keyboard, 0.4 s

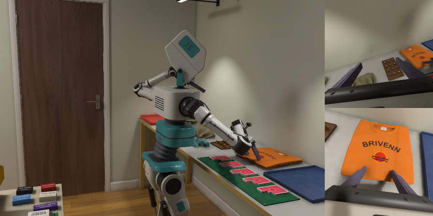R 598 618 1857, 50 83 24, 44 0 -90, 95. L 295 236 2274, 84 51 21, 20 7 -98, 128. Base. Camera 664, 0 17 99, 100 -2 0

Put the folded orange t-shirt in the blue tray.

R> d26 r67 w9 i1 l2 x10
